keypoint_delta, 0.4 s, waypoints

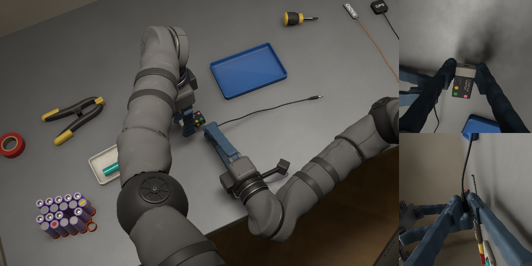R -40 922 480, -48 11 87, 5 99 -9, 7. L -103 919 501, 5 99 -9, -48 10 87, 28. Camera 970, -7 89 46, 100 7 0

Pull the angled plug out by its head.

R492500496500507499500493501 L500500500514497478487503526
